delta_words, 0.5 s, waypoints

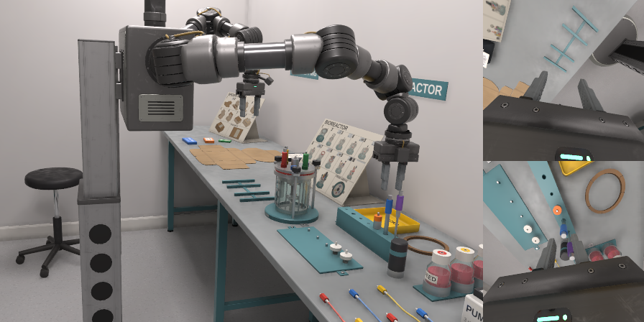R 431 347 1208, 0 100 0, 99 0 13, 30. L 43 245 1784, 0 100 0, -76 0 -65, 60. Base. Camera 552, 1 24 97, 100 -5 0

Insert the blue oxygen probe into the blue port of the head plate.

R down 53 L right 0 B500500500
